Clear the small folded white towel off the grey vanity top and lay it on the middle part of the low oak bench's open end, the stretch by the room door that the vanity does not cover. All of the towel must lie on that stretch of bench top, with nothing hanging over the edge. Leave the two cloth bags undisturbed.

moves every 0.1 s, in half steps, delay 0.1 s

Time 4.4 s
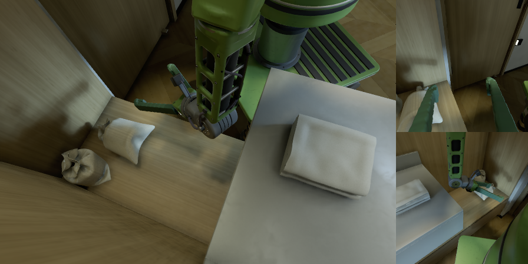C568 R452657356440550562566488574140e512521323

hold
R503492499496510499500
R509480497491524497500
R515472494487532496500
R519470494486536498500
R524468491488538498500
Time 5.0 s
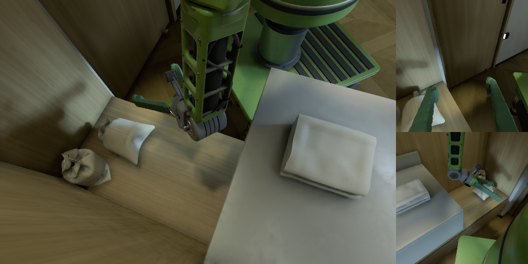C568 R455651354454557568580493559140e509513325

R527466488490538499500
R532464487492538499500
R534464486492538499500
R539466485494538498500
R539464483496538499500
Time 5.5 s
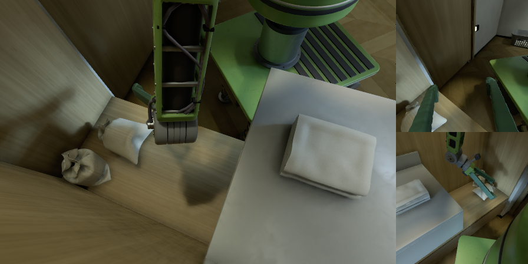C568 R464642351480563575596497528140e506505327

R539464483498540499500
R540466480497540501500
R542466480498540499500
R543466478498540499500
R541466478499538497500
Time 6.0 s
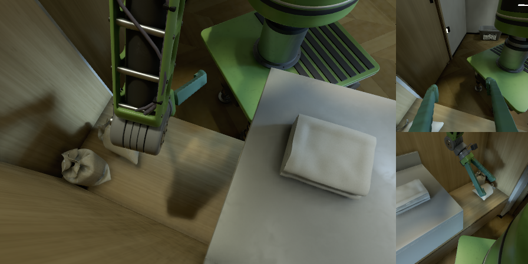C568 R475632345507566575600498492140e502501330

R542466476499538497500
R540466475499540497500
R540468473499540497500
R541468471499540497500
R539468471499540497500
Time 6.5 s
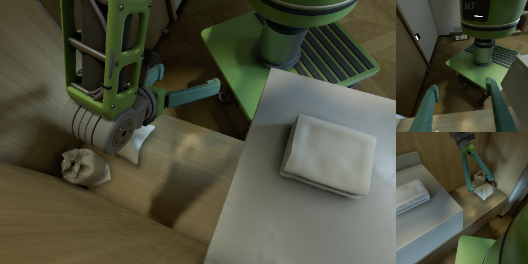C568 R486623337534567566590497457140e499496334

R538468468497538497500
R536470468497538495500
R537472466499540496500
R537472464499540496500
R538472462499540497500
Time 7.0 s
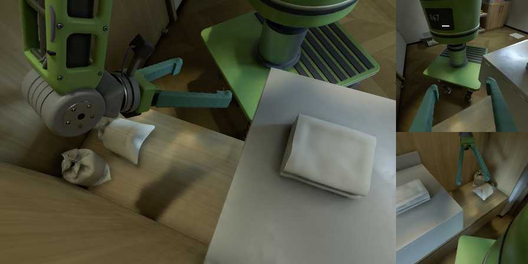C568 R496615328557567549569494428140e495491338

R537474459499540497500
R537476459499538496500
R537478457499538496500
R536480455499540497500
R538480454501540498500
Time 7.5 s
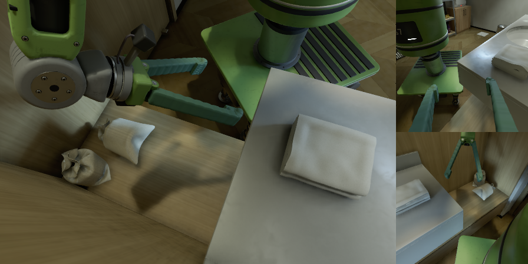C568 R507608316571566525539493408140e493483343

R537482451501538498500
R538484449501538498500
R538486449501540498500
R538486449503540499500
R538486447503538497500
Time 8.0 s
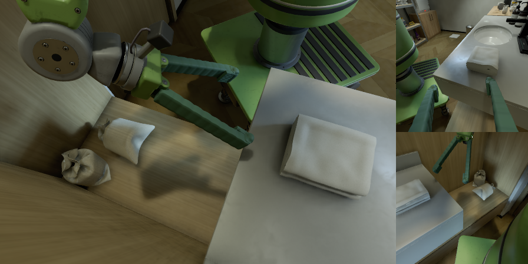C568 R517604302576565499503495400140e495474345

R537486445503538497500
R536488449503538499500
R533488452504534499500
R528490461504530499500
R521494469503524499500
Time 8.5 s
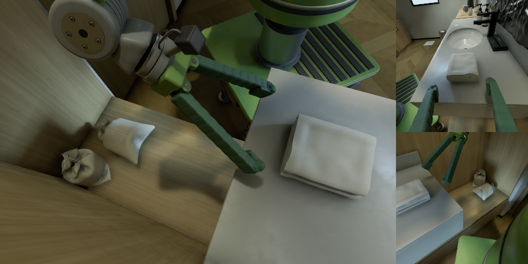C568 R526601289573565477471499404140e500465345

R514494482501514498500
R507496492501506498500
R501500498500502500500
hold
hold
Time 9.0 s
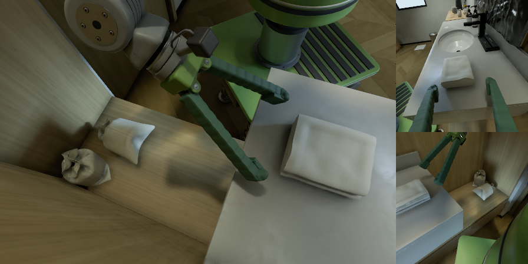C568 R528600286572564473464500407140e501464346

R509502503
R522502509
R537508508500502500500
R549518499
R556528489
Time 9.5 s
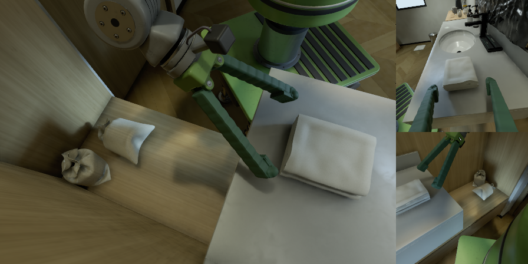C568 R535602287571564472463500407140e504463344

R560530484
R557528481500502500500
R552526481
R545524483
R537522485
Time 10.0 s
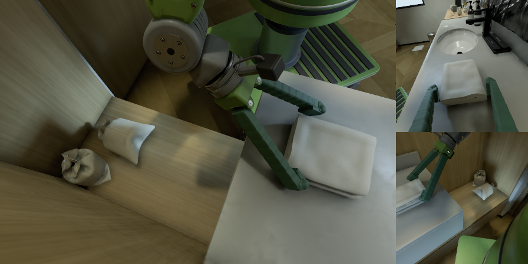C568 R550610282571564472463500407140e511467336

R525520489
R515518494
R507512498
hold
hold
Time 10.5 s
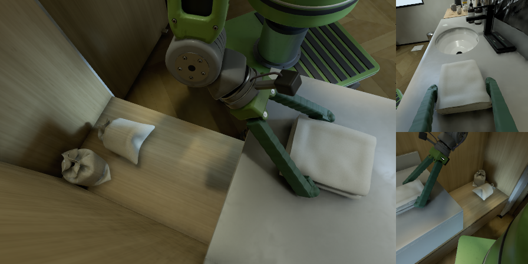C568 R554614281571564472463500407140e513470333

R500500500500500500460
R500500500500500500490
R500500500500500500490
R500500500500500500490
hold
R502502501500500500490
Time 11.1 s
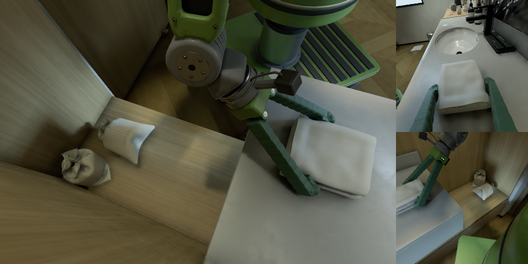C568 R554613281571564472463500407131e513470333

R502502501500500500490
R502502501500500500490
R502502501500500500490
R503502499500500500490
R501502498500500500490
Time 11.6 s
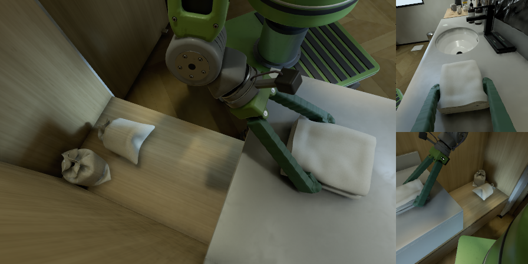C568 R554613281571565472463500407120e513470333

R503504499500500500490
R501504498500500500490
R503504499500500500490
R503506499500500500490
R503506499500500500490
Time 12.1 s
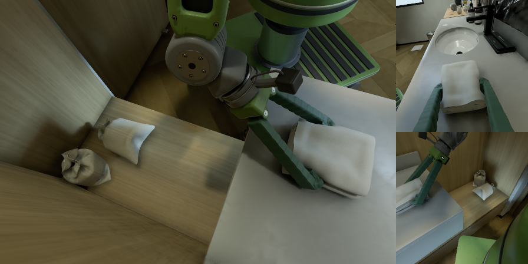C568 R554613281571565472463500407102e513469333

R503506499500500500490
R503506499500500500490
R503508499500500500490
R503508499500500500490
R503508499500500500490
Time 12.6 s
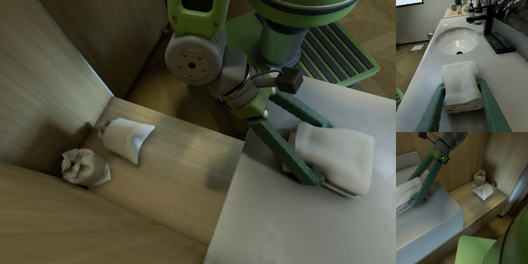C568 R554613281571565472463500407085e513469333

R503508499499500497490
R503508499499500497490
R503508499500502500490
R503510499499502502490
R504510501500500500490
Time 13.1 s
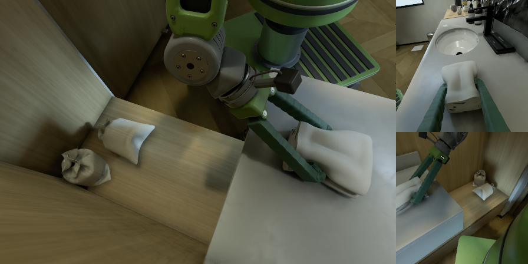C568 R554612281571564472463500407068e513469333

R503510499500500500490
R503510499500500500490
R503510499500500500490
R503510497500500500490
R503510499500500500490
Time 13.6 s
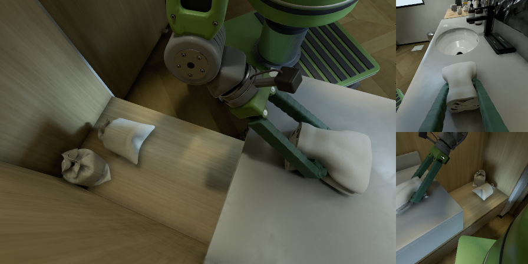C568 R554612281571564472463500407055e513469333

R503510499500500500490
R503510497500500500490
R503510497500500500490
R503510499500500500490
R502500501500500500490
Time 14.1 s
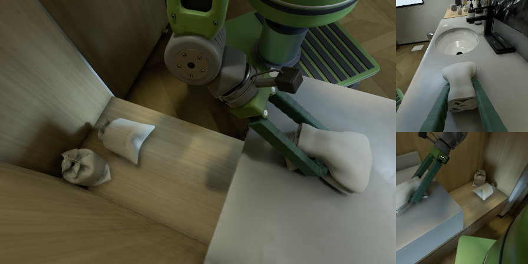C568 R554612281571564472463500407046e513469333

R500484500500500500490
R493460502500500500490
R484442505500502500490
R473436510501502498490
R467440512501504498490
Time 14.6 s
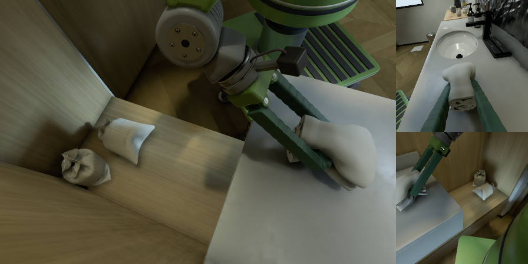C568 R551601282571565471462500408038e514460339

R464450513500504500490
R468462513
R477478507
R489492503501502498500
hold
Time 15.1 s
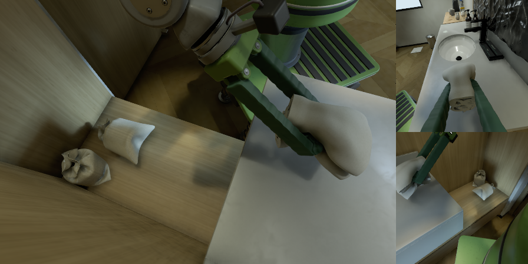C568 R544593285570565470460500408038e512453345

hold
hold
hold
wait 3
R489486503497506501500
R474470508496512501500
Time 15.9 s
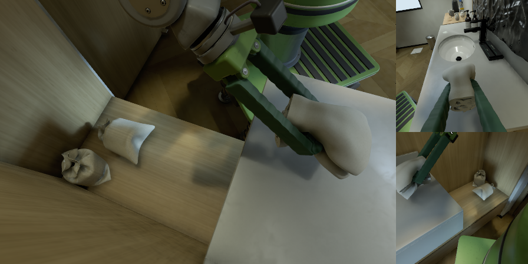C568 R544592285570564469459500409037e512452346

R457460515493518502500
R443460519493522502500
R427472522493528502500
R415488529495534503500
R409508533495538503500
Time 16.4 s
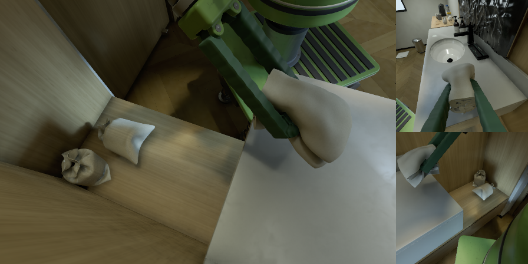C568 R529584290560563451441494419036e506443360

R407526535497538503490
R409546533499538504500
R412558532501536503500
R418566532502536501500
R423572529502536501500
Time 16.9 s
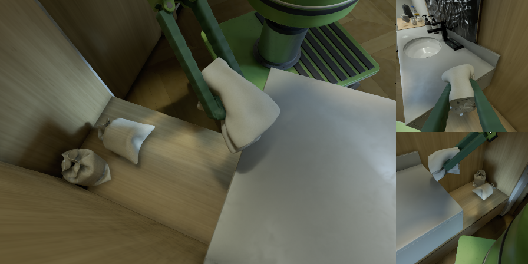C568 R504594300541563433418492443034e491451370

R433582524502534501490
R445592520503530499490
R460600512503528497490
R475604506503526497490
R489608503503524497490
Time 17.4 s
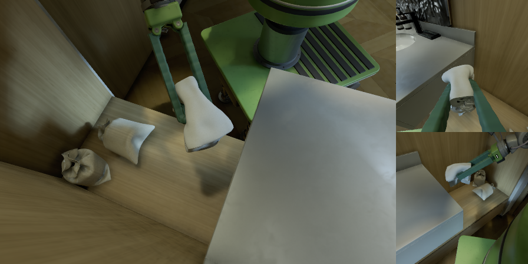C568 R489619305525562426406496466031e476474370

R498610499504522495500
R504608495504520495500
R506608494503518497500
R506608496503518499500
R502608494503518499500
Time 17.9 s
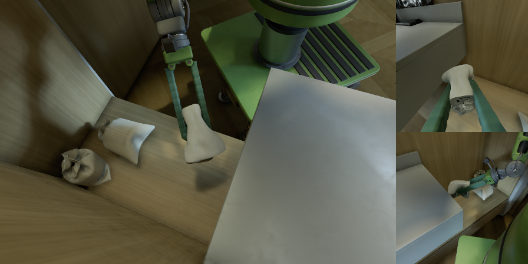C568 R489649305516563424402501480031e471503365

R496608494503520499500
R489608496503520499500
R480602498501520503500
R472594497503522505500
R466582499503522505500
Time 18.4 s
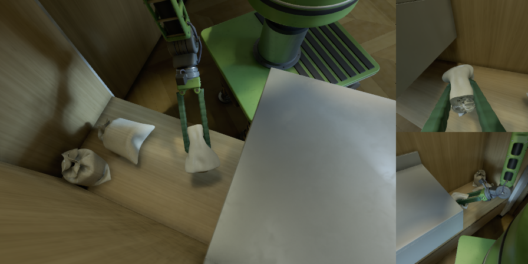C568 R486678304506563423400502494030e474532363

R462572500501518504500
R458566501501512503500
R456564500
R456558500
R457550503
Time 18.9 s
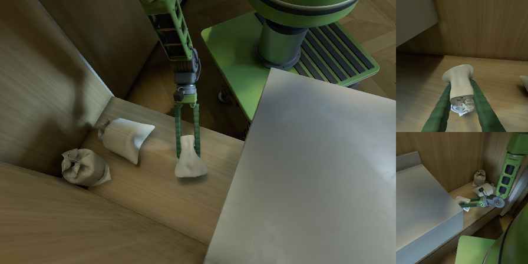C568 R475698304499564423400501502030e477550368

R461540502
R468532500
R475524500
R483516501
R489508501
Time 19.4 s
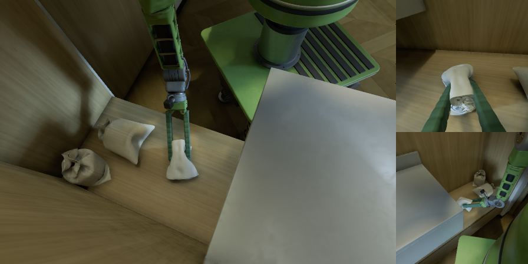C568 R467707304499564423400501502030e478559373

hold
hold
hold
R498502499500502500540
R498502499500502500540
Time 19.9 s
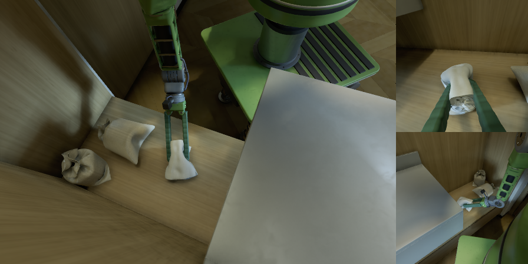C568 R466708304498564423400501503030e478559373

R500502500499502502540
R500502500501504503540
R500500500500502500540
R500500500500502500540
R500500500500502500540
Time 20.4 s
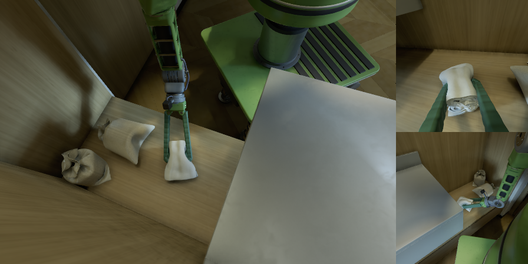C568 R466708304497564423400500504064e479559373

R501500498500500500540
R500500500500500500540
R500500500500500500540
R500500500500500500540
R500500500500500500540
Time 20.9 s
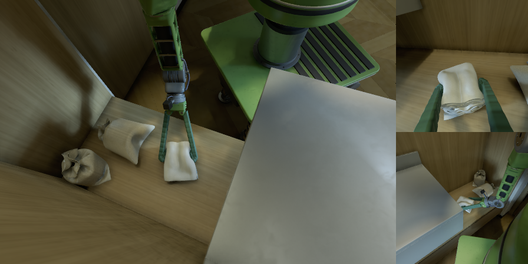C568 R466708304497564423400500504108e479559373

R500500500500500500532
hold
hold
hold
R501498503
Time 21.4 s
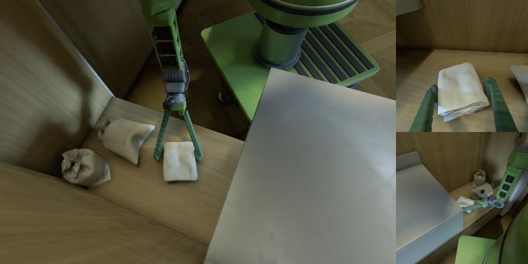C568 R466708304497564423400500504140e479559373

R505490516
R506480533
R504466546
R505454550
R505444548
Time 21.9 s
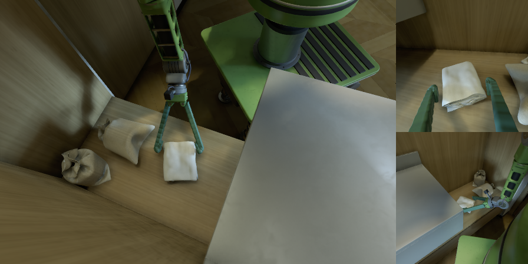C568 R467701314496564424400500505140e473551378

R506438544
R505438537
R501444530
R499452521
R499460515
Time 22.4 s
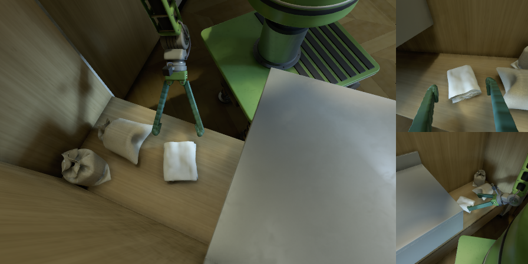C568 R468685323496565424400499505140e465535384

R499478508
hold
R500500500
hold
hold
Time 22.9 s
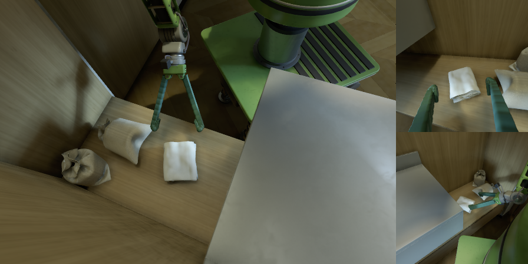C568 R468682324497564423400500504140e464533386

hold
hold
hold
hold
hold
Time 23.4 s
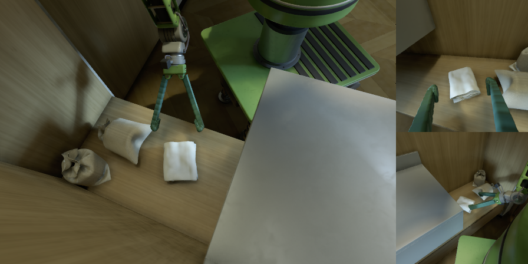C568 R468682324497564423400500504140e464533386

done
